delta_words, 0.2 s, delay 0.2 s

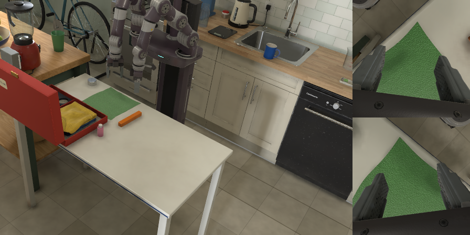R -237 1139 1978, 0 100 0, 97 0 23, 70. L -93 1140 1869, -1 100 -1, 6 -1 -100, 70. Base. Camera 2048, 7 58 81, 99 -12 0

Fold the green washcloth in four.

R down 26 tipaway 0 L left 1 down 25 tipaway 0 B500500500
